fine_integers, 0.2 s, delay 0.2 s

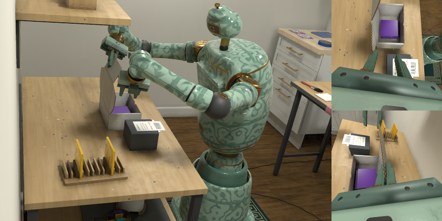R 608 -27 231, 24 82 -52, 89 3 46, 2. L 575 195 201, 1 -60 -80, -99 13 -11, 44. Base. Camera 907 1595 828, -30 -85 -43, -95 27 13
60847,-2714,23086,-14818,-19759,-13082,241,57463,19539,20057,17133,-20193,6890,4401,0,0,0

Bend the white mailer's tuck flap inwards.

59171,-2737,22079,-12030,-22527,-18507,744,61960,19989,20494,18111,-17360,7611,4002,7,2,2
